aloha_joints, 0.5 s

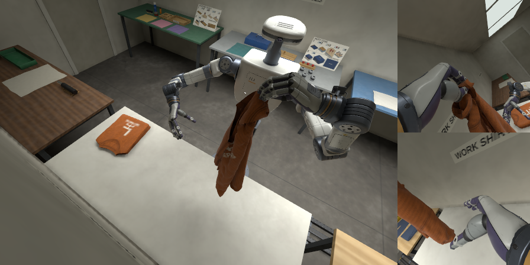R joints 27 54 -13 114 -93 53 -129, 541 -186 512, 0 88 -47, 100 0 0, 96, tips 15 -12 123, 21 106 124, 4 106 125, -13 107 122, -28 104 102. L joints 87 30 -28 77 121 -68 -27, 546 85 865, 10 -81 -57, -7 57 -82, 0, tips 14 -44 122, 22 -57 126, 5 -58 126, -12 -49 121, -27 -51 109. Torso joints 923. Base. Camera 1016 132 1183, -56 -30 -77, -54 84 7
[1.525, 0.515, -0.486, 1.344, 2.113, -1.192, -0.470, 0.00, 0.014, -0.044, 0.122, 0.022, -0.057, 0.126, 0.005, -0.058, 0.126, -0.012, -0.049, 0.121, -0.027, -0.051, 0.109, 0.473, 0.937, -0.234, 1.991, -1.623, 0.928, -2.244, 1.00, 0.015, -0.012, 0.123, 0.021, 0.106, 0.124, 0.004, 0.106, 0.125, -0.013, 0.107, 0.122, -0.028, 0.104, 0.102, 0.923, 0.000, 0.000, 0.000]

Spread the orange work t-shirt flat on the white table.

[1.552, 0.436, -0.454, 1.201, 2.220, -1.347, -0.572, 0.00, 0.020, -0.075, 0.104, 0.019, -0.033, 0.115, 0.005, -0.044, 0.120, -0.012, -0.048, 0.121, -0.027, -0.051, 0.109, 0.254, 0.835, -0.106, 1.988, -1.441, 0.772, -2.367, 1.00, 0.015, -0.012, 0.123, 0.021, 0.106, 0.124, 0.004, 0.106, 0.125, -0.013, 0.107, 0.122, -0.028, 0.104, 0.102, 0.923, 0.000, 0.000, 0.000]
